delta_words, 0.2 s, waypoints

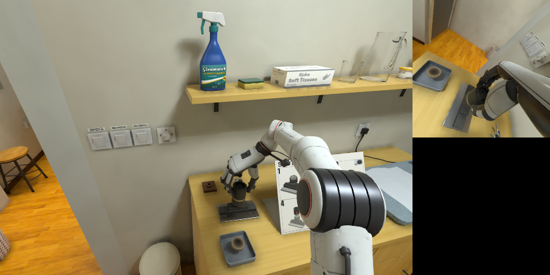R 142 576 603, 0 100 1, -100 0 -3, 53, tips 21 29 177, 34 102 178, 9 103 178, -14 57 94, -31 56 84. Base. Camera 1599, 0 48 88, 100 0 0

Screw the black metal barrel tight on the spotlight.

R left 1 near 1 cw 19 close 14t500505500i499499500m500501499r500500497l501500499 B500500500
